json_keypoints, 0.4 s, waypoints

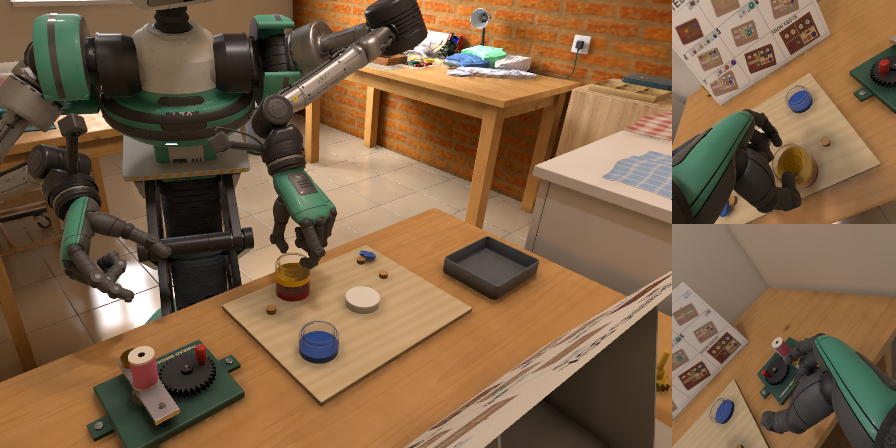R 608 -77 112, 43 80 -42, 83 -53 -16, 47, tips 15 5 124, 15 89 125, 6 44 74, -10 40 66, -22 39 60. L 561 133 66, 4 -11 -99, -91 -42 1, 22, tips 16 -21 107, 17 -72 108, 7 -43 72, -10 -41 63, -22 -40 57. Base. Camera 1195 -14 478, -84 28 -47, 30 95 4
{"right": {"points": [556.7, -173.0, 163.0, 580.5, -59.4, 117.8, 635.8, -94.8, 106.9], "thumb": [15.4, 4.6, 124.3], "index": [14.7, 88.6, 125.3], "middle": [6.0, 43.6, 74.3], "ring": [-9.9, 39.9, 66.2], "little": [-21.6, 39.2, 59.7]}, "left": {"points": [556.6, 146.8, 184.7, 542.0, 124.7, 65.8, 579.8, 142.1, 65.2], "thumb": [16.2, -20.9, 106.8], "index": [16.7, -71.5, 107.8], "middle": [6.8, -43.4, 71.5], "ring": [-9.9, -40.6, 62.8], "little": [-22.0, -40.1, 56.6]}, "base": [0.0, 0.0, 0.000]}

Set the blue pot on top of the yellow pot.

{"right": {"points": [556.6, -172.9, 163.0, 580.5, -59.3, 117.8, 635.8, -94.8, 106.9], "index": [14.5, 89.2, 125.1], "middle": [6.0, 43.4, 74.7], "ring": [-9.8, 40.0, 66.6], "little": [-20.5, 39.2, 59.7]}, "left": {"points": [555.2, 145.9, 199.2, 534.4, 121.0, 80.4, 584.7, 144.2, 79.6], "thumb": [15.2, -11.8, 111.4], "index": [15.7, -81.5, 112.8], "middle": [5.8, -43.7, 73.6], "ring": [-9.9, -40.0, 65.3], "little": [-22.0, -40.1, 58.3]}, "base": [0.0, -0.1, 0.000]}
